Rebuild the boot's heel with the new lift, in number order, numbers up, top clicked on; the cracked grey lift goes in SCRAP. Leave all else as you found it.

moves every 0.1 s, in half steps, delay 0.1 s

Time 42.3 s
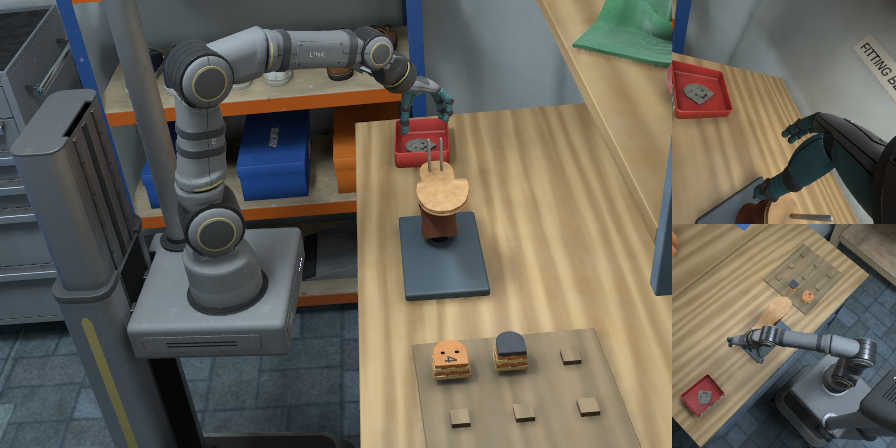C536 R522699598501600500590499544071t513497605i518581605m503582605e433640548

R500438386498514501500
R499442384499514503500
R497452380498514501500
R498462377500514500500
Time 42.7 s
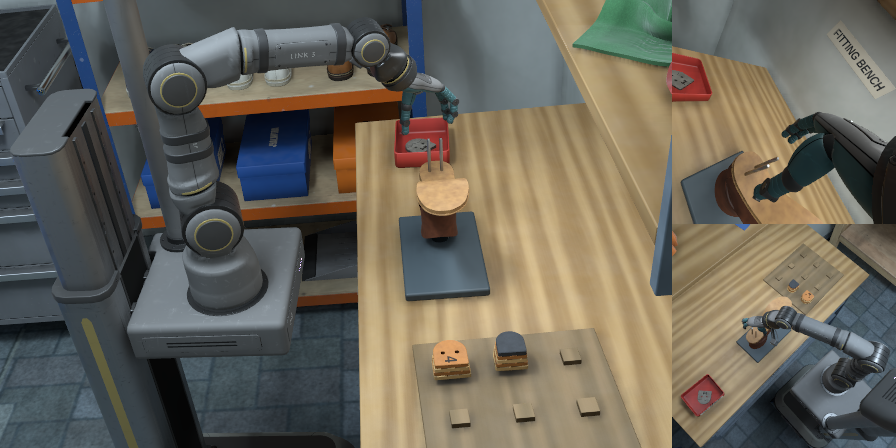C536 R522688577500600500593500537071t513497605i518581605m503582605e424639544

R498476373500514500500
R499484370500514500500
R499492370498514501500
R499496370498514501500
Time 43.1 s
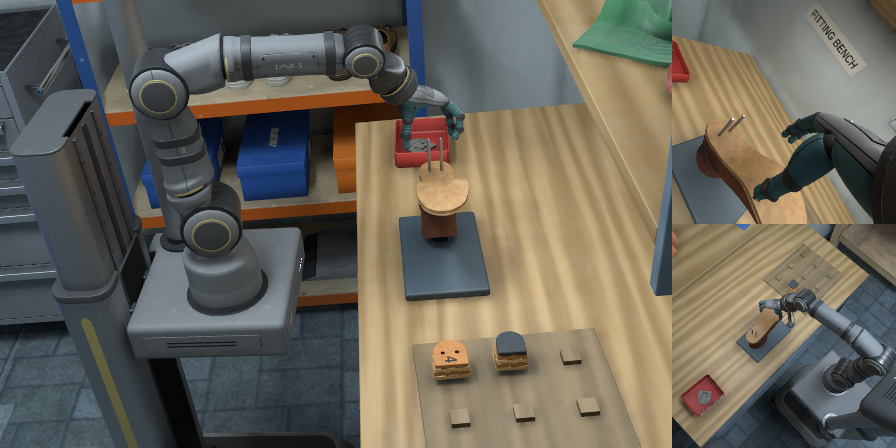C536 R521683555501600501596499529071t513497605i518581605m503582605e419639542

R499500370498516501500
R501500369500516500500
R499502370500516500500
R499506370500514500500
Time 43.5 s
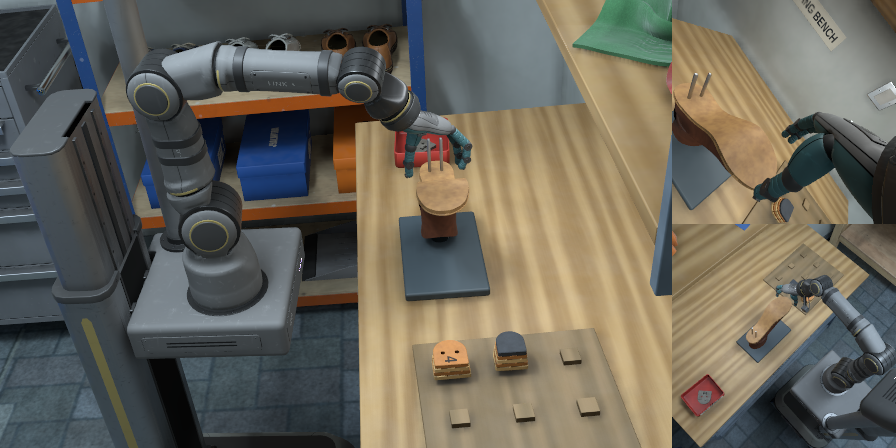C536 R521683531500600501598500520071t513497605i518581605m503582605e419639541

R498520373498514501500
R499538379498514501500
R499562393498514501500
R499582406500510500500
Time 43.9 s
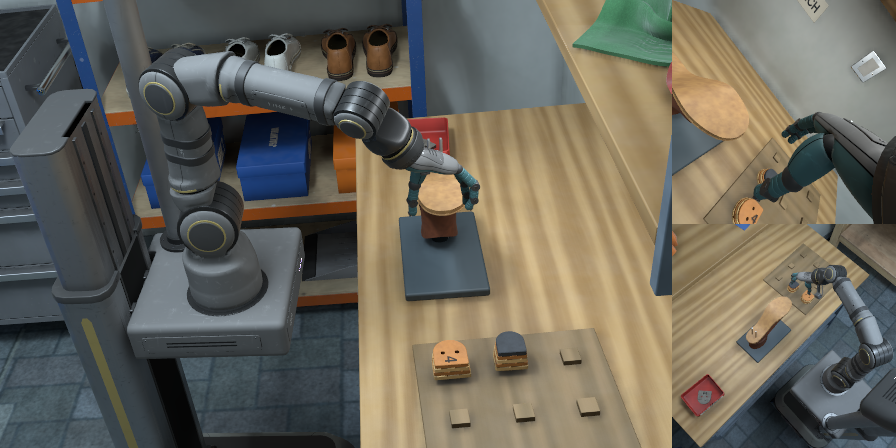C536 R521687509500600500599500511071t513497605i518581605m503582605e425639540

R499600422500508500500
R500610433500506500500
R500616442498506501500
R500616446498506501500
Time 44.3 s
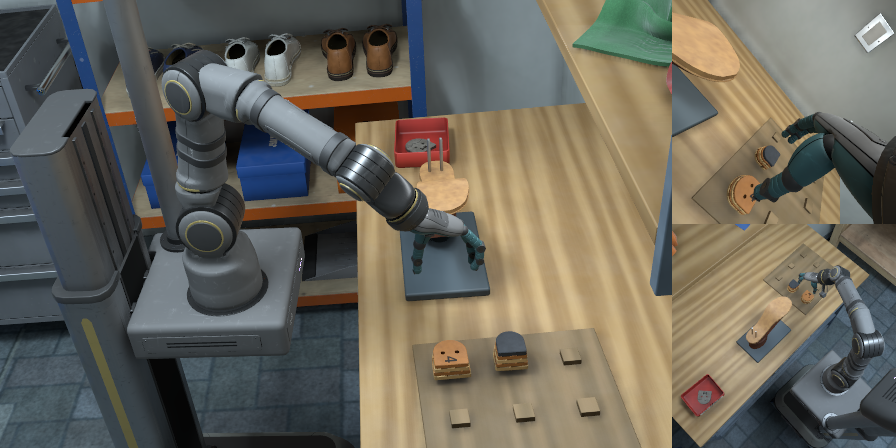C536 R520705495500600501600500506071t513497605i518581605m503582605e434640538

R499610449500508500500
R499600453
R499578467500504500500
R501554484
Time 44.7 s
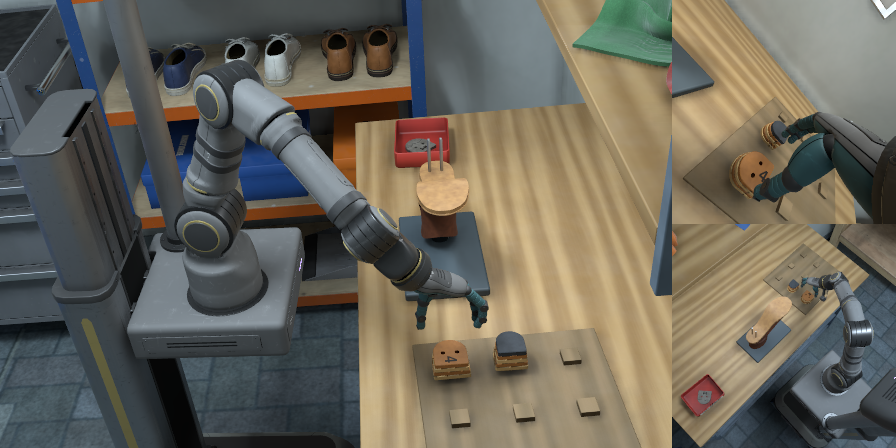C536 R520725486500600501600500502071t513497605i518581605m503582605e445643534

R502528495
hold
hold
hold
